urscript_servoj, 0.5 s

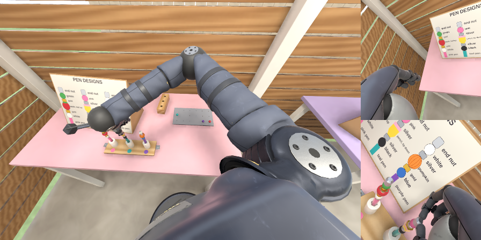R joints 94 13 -105 105 55 -86 111, 514 11 160, 0 1 -100, 97 -24 0, 1, tips 17 35 105, 19 57 108, 7 45 62, -10 43 56, -22 42 51. L joints 102 76 -59 115 87 -99 38, 444 354 441, 0 0 -100, -100 0 0, 96, tips 15 12 123, 21 -106 124, 4 -106 125, -13 -107 122, -28 -104 102. Torso joints 715. Base. Head -34 52. Camera 112 -41 620, 51 -35 -79, -56 -83 0
servoj([1.6448, 0.2288, -1.8373, 1.8284, 0.9578, -1.5091, 1.9415]) # right
rq_move(252) # right
set_thumb([0.017, 0.035, 0.105]) # right
set_index([0.019, 0.057, 0.108]) # right
set_middle([0.007, 0.045, 0.062]) # right
set_ring([-0.010, 0.043, 0.056]) # right
set_little([-0.022, 0.042, 0.051]) # right
servoj([1.7830, 1.3183, -1.0292, 2.0086, 1.5266, -1.7248, 0.6592]) # left
rq_move(0) # left
set_thumb([0.015, 0.012, 0.123]) # left
set_index([0.021, -0.106, 0.124]) # left
set_middle([0.004, -0.106, 0.125]) # left
set_ring([-0.013, -0.107, 0.122]) # left
set_little([-0.028, -0.104, 0.102]) # left
set_torso([0.715])
set_base([0.000, 0.000, 0.0000])
set_head([-0.5952, 0.9042])

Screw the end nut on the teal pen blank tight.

servoj([1.6002, 0.0937, -1.7914, 1.6637, 1.0830, -1.7716, 2.2636]) # right
rq_move(255) # right
set_thumb([0.019, 0.043, 0.102]) # right
set_index([0.020, 0.049, 0.103]) # right
set_ring([-0.011, 0.042, 0.056]) # right
set_little([-0.021, 0.041, 0.052]) # right
servoj([1.7814, 1.3184, -1.0302, 2.0103, 1.5255, -1.7225, 0.6607]) # left
set_torso([0.716])
set_base([0.000, 0.000, -0.0002])
